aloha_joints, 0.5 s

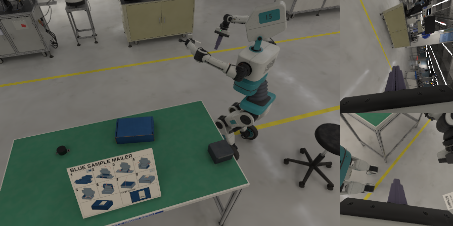R joints 113 38 -90 98 -59 78 -26, 444 -56 189, 2 42 -91, 100 -3 0, 0. L joints 103 18 -115 60 -13 19 30, 729 -40 173, 54 -76 -37, 22 -30 93, 0. Torso joints 255. Base. Camera -471 1499 1182, 48 -50 -72, -73 -69 -1
[1.802, 0.314, -2.010, 1.053, -0.228, 0.340, 0.523, 0.00, 1.973, 0.660, -1.579, 1.712, -1.029, 1.363, -0.455, 0.00, 0.255, 0.000, 0.000, 0.000]

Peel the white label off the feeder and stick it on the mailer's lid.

[1.799, 0.313, -2.008, 1.045, -0.228, 0.346, 0.521, 0.00, 1.972, 0.659, -1.579, 1.708, -1.028, 1.364, -0.458, 0.00, 0.255, 0.070, 0.002, 0.066]
